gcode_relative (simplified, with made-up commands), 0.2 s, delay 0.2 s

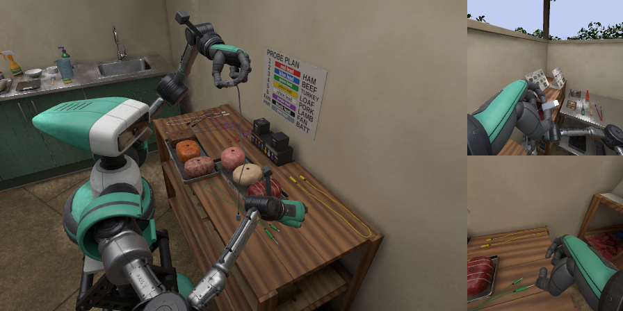R 538 -214 239, 18 56 -81, 94 -35 -3, 11, tips 18 28 106, 18 66 107, 6 44 74, -10 40 66, -21 39 60. L 370 -163 659, -20 -71 -67, -75 55 -36, 5, tips 20 -33 106, 21 -60 109, 6 -45 63, -10 -43 56, -22 -42 51. Base. Camera 183 -763 905, 25 78 -57, 95 -30 0

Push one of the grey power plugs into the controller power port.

T2 G91 G1 X0.0 Y0.0 Z0.0 A0.0 B0.0 C0.0 S0.0
